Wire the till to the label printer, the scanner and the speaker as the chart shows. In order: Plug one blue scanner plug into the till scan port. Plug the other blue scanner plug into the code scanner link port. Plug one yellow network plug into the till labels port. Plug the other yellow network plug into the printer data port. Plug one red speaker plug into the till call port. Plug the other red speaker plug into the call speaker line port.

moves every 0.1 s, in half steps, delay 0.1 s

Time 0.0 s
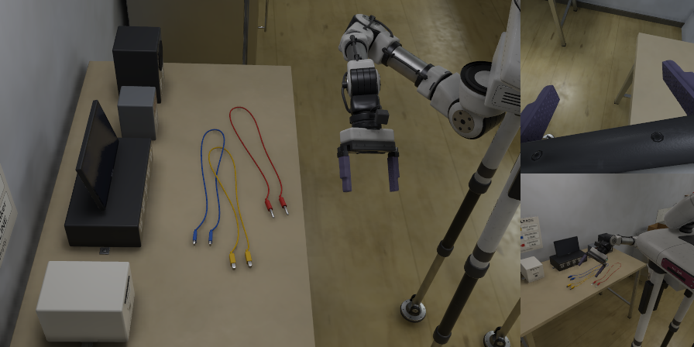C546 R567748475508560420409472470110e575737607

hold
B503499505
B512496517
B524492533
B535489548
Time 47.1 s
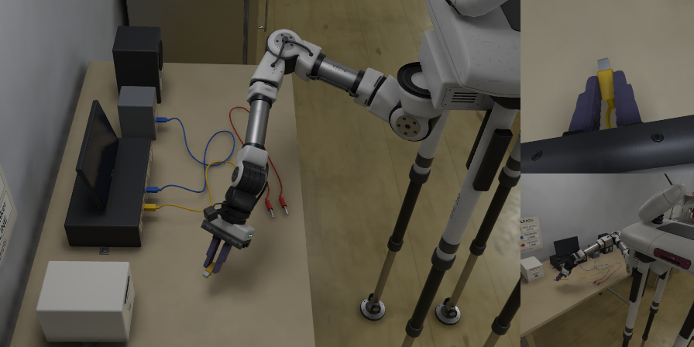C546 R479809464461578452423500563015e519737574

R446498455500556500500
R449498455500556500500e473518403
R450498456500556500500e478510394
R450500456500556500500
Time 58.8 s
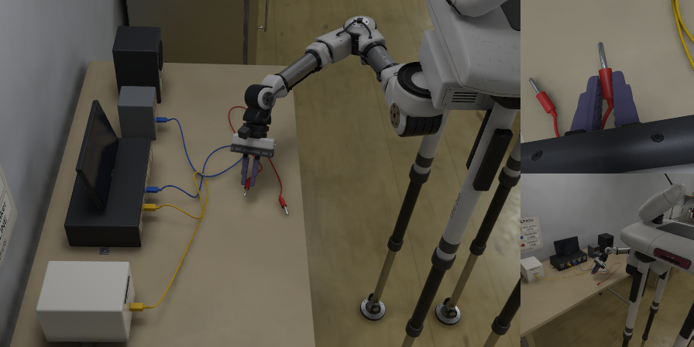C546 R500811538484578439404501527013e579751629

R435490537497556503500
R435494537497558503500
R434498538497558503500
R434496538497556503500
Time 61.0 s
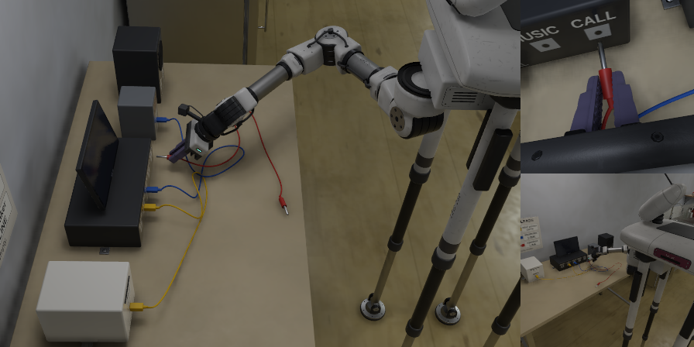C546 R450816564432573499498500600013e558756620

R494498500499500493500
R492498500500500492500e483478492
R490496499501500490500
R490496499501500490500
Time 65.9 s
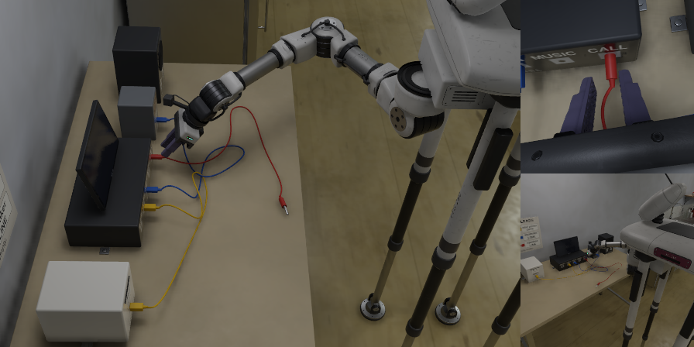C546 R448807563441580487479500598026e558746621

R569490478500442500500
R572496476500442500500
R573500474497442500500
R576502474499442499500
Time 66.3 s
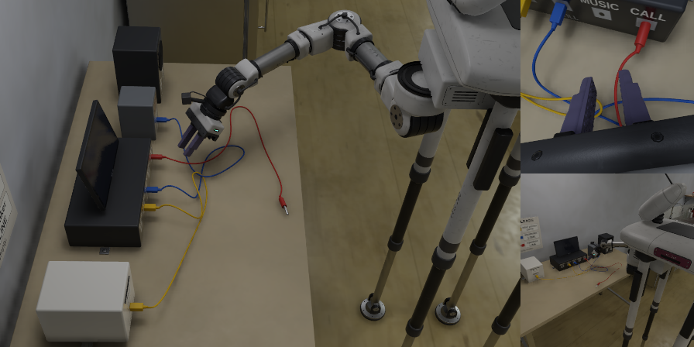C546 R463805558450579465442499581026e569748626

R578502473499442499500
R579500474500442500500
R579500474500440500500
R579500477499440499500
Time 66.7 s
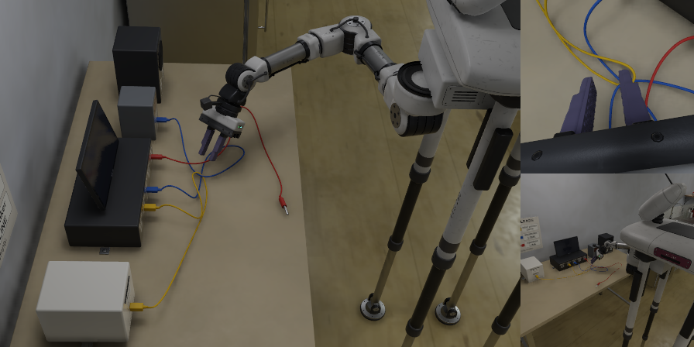C546 R479805553468579448414499551026e576754628

R579500477499442499500
R579500477499442499500
R581500478500442497500
R579504480500444497500
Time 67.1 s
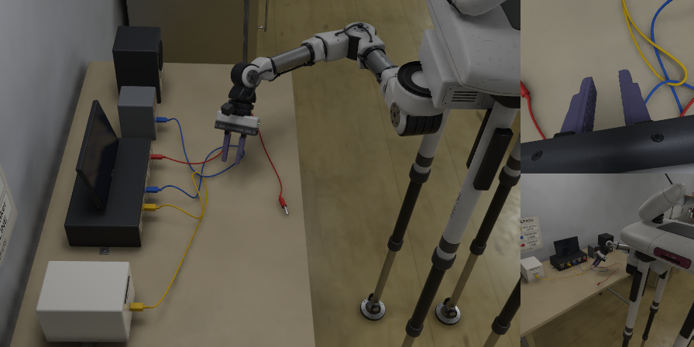C546 R495804548492579439401499511026e578758628

R578506481500446500500
R578516481500456500500
R576530483500470497500
R572544484500482497500
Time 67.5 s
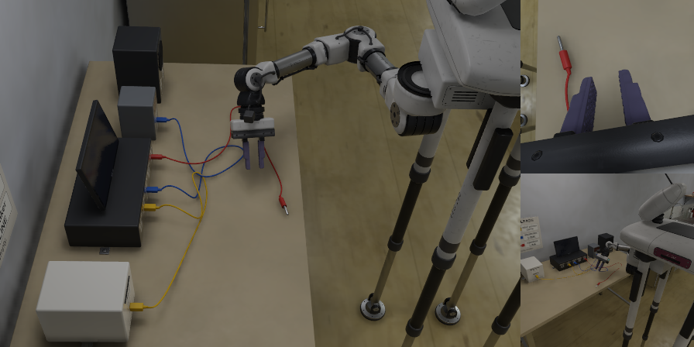C546 R512806544513579440403499477026e580761629

R566550487
R552542490
R535530493
R518516496
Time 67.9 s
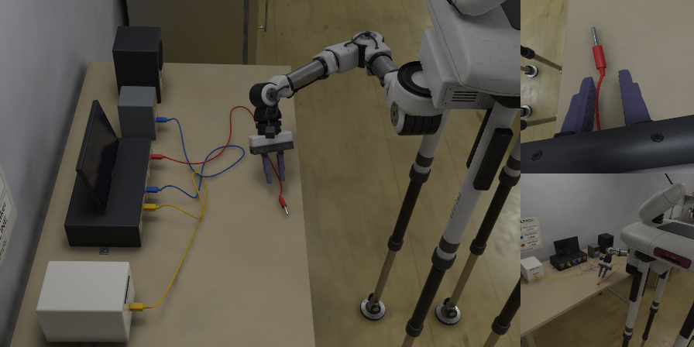C546 R524815542517579440404500472026e588766629

hold
hold
hold
R501506487
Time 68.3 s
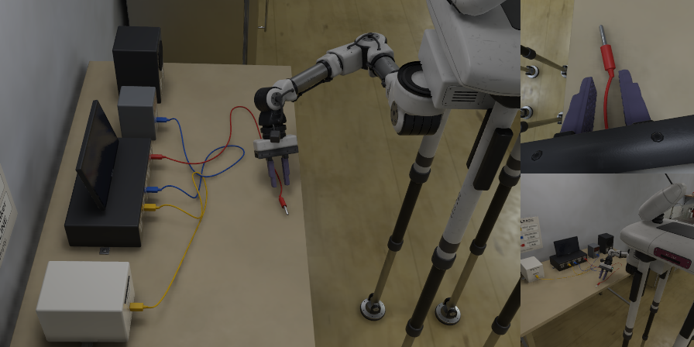C546 R526817541517579441404500472026e588766629

R506512472500498500500
R508516460500496500500
R507520459500496500500
R506522472
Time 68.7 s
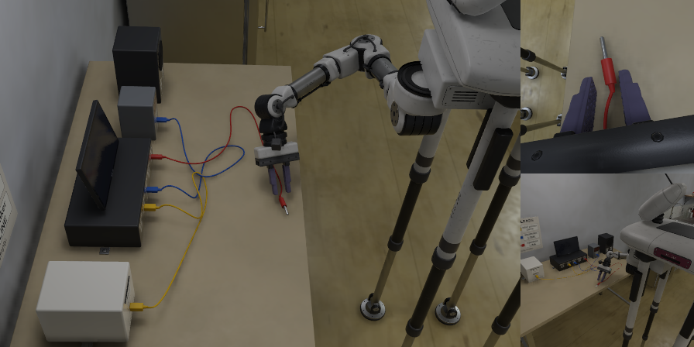C546 R527820534519579441405500470026e584768628

R503524486
R501522496
R501518499
R500510500
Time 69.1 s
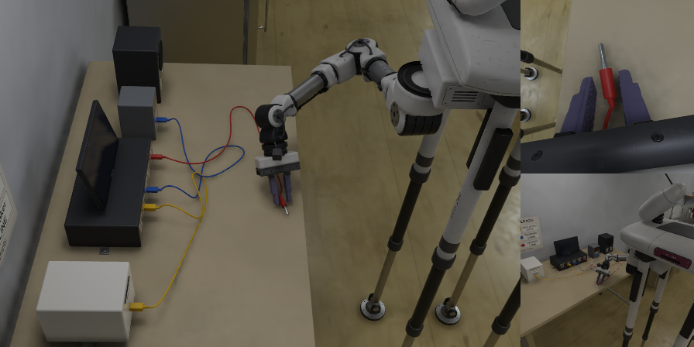C546 R527824532519579441405500470026e583770627

hold
R500504500500500500475
hold
hold
hold
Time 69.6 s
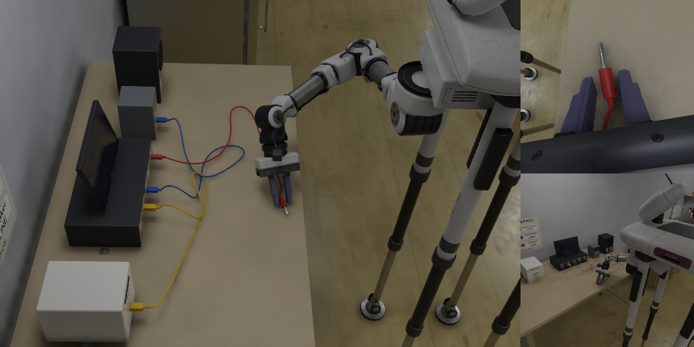C546 R527824533519578441405500470014e583770627

hold
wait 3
R497494500
R494480506500504500500
R483458523500514500500
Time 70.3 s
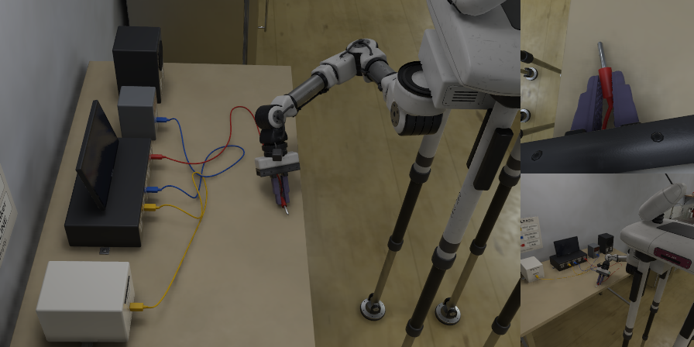C546 R527823533519578441405500470012e583769628

R469444545500526500500
R452446571497538500500
R437456592497550500500
R428470606497556500500
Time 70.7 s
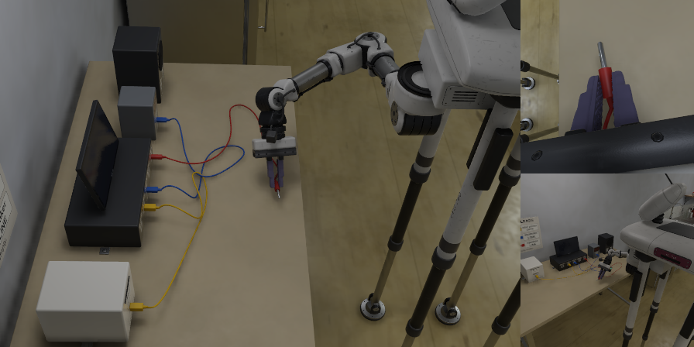C546 R519813544505578438400500492012e593764630

R427482611496556501500
R424492613496556501500
R423498618496556501500
R421498619499556501500
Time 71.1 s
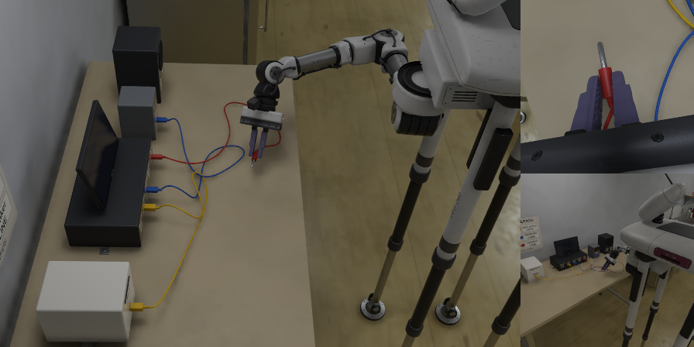C546 R504810567480576438405501532013e602763631

R424498619499558501500
R424498619500558503500
R424498619499556504500
R424498619499556504500
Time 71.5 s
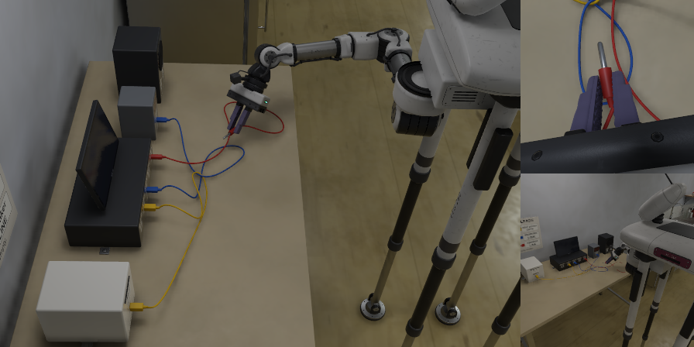C546 R488809592456575451426501567013e603762631

R426498621499558504500
R426498623500558503500
R427498622500556503500
R428498621501556504500
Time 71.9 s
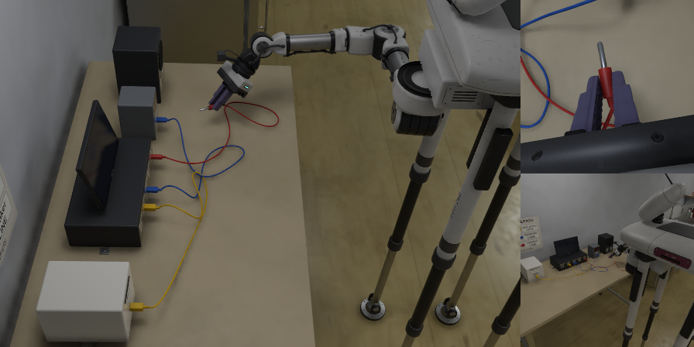C546 R472809618438573472459501591013e597758631

R430500613501554504500
R433506594501544504500
R438514568500532503500
R446526537501518501500
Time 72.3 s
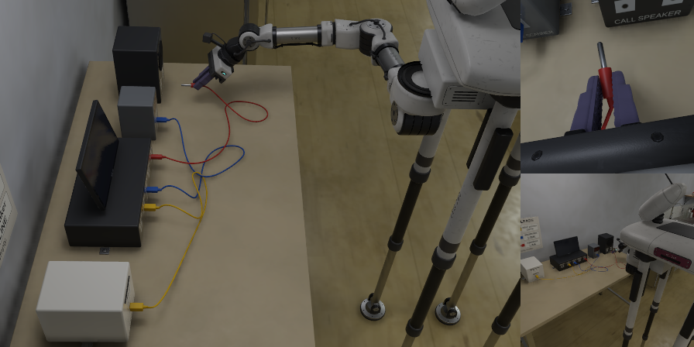C546 R458810640431572494492501600013e585756630

R455532512
R466528497
R477518497
R490510499
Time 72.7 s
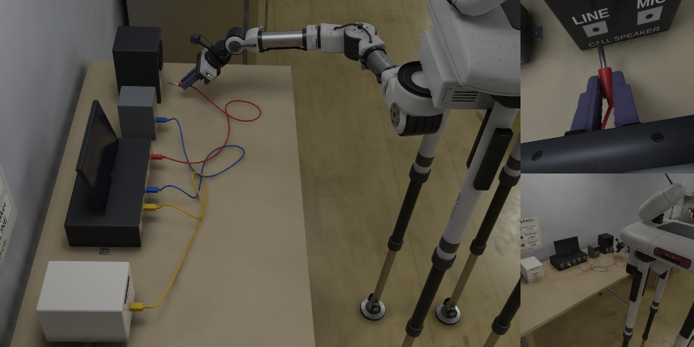C546 R449815643430572498498500600013e577758628

hold
hold
hold
R499500499
R496498499500502497500
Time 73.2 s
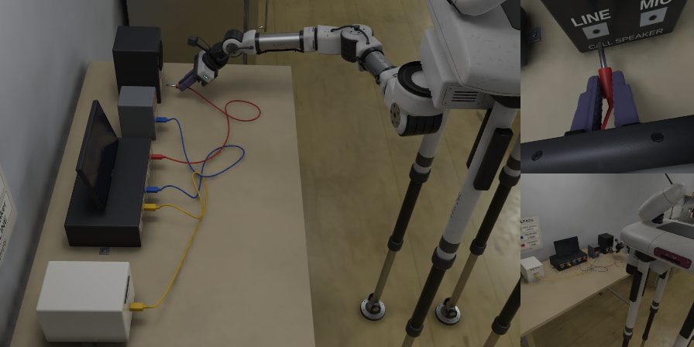C546 R449816643430572498498500600013e577759628

R492498497500502494500
R490498499500502492500
R492498497501500490500
R492498497500500492500
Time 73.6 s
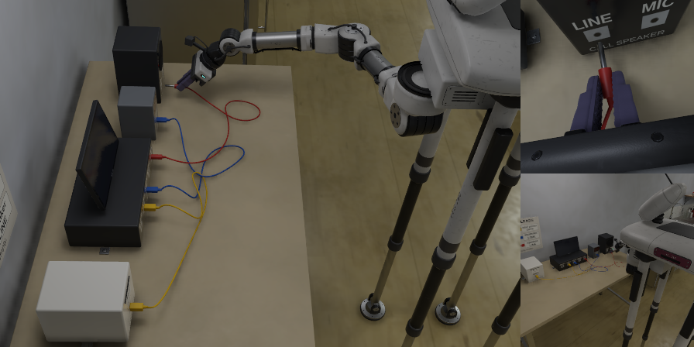C546 R447816642434575499499500600013e573757627

R489498497500502492500
R489498497
R490500499500500497500
R489500500
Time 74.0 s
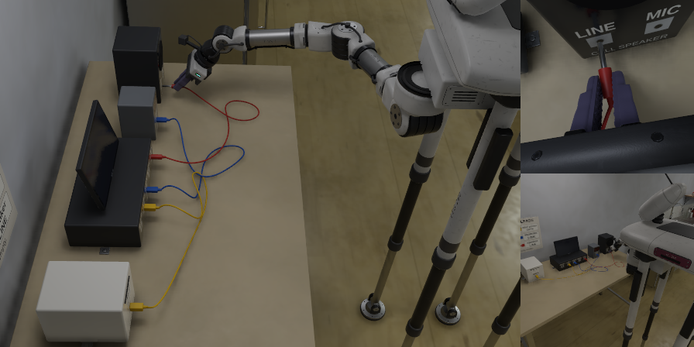C546 R445816642438578500499500600013e569755626

R489500500
R487500499
R487498499
R487498499
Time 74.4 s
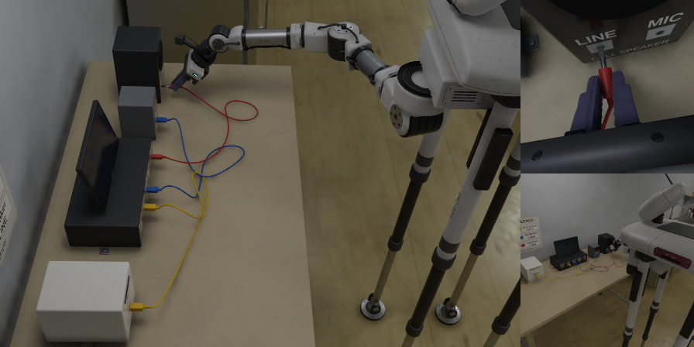C546 R443816642438578499499500600013e566756624

R487498499
R487498499
R484498499
R484498499
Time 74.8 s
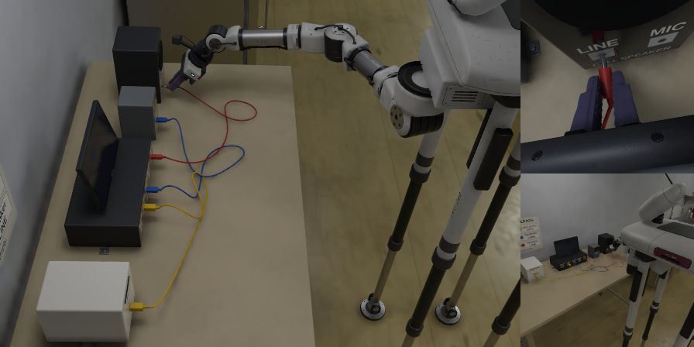C546 R441816642438579499499500600013e564756623

R484498499
R482498499
R479500499
R477500497
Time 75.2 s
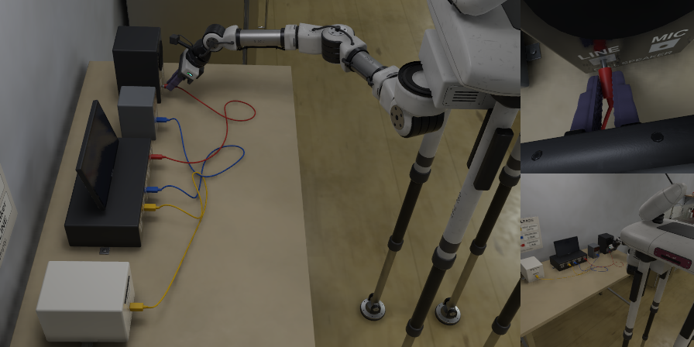C546 R439816642439579499499500600013e561756622

R482498499
R482498499
R480498497
hold
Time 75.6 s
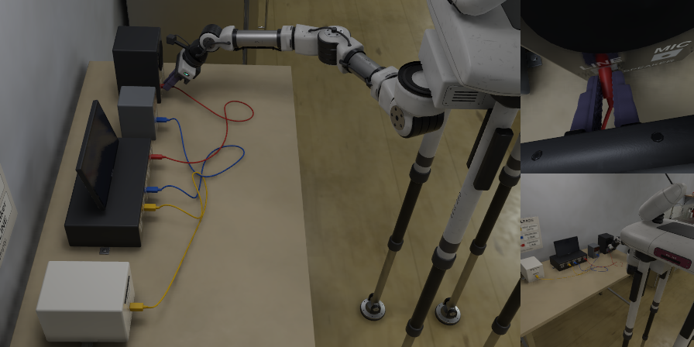C546 R437816642439579499499500600013e559757621

hold
R493498499
R503498500
R504498501
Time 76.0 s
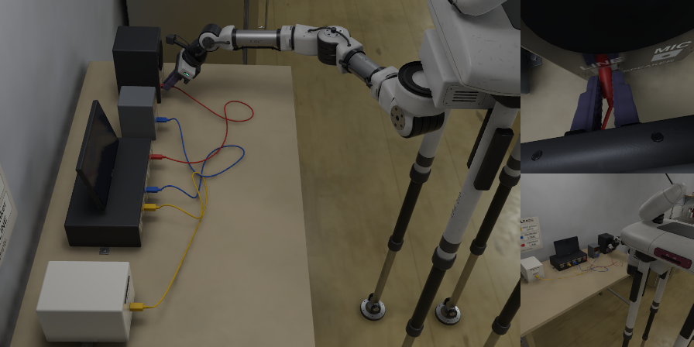C546 R437816642439579499499500600013e560756622

hold
hold
R500498500500500500500
hold
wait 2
